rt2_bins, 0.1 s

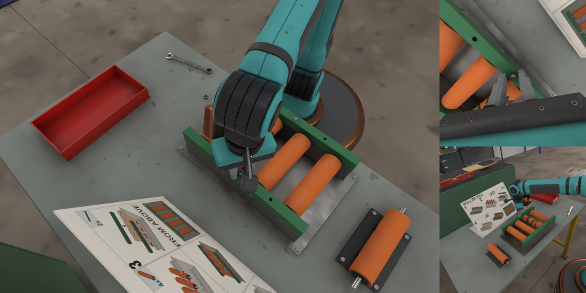R 612 301 102, 0 0 -100, 96 -30 0, 22. Camera 784 497 650, -27 -43 -86, -83 55 -2

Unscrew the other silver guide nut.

0 128 128 128 128 128 169 254
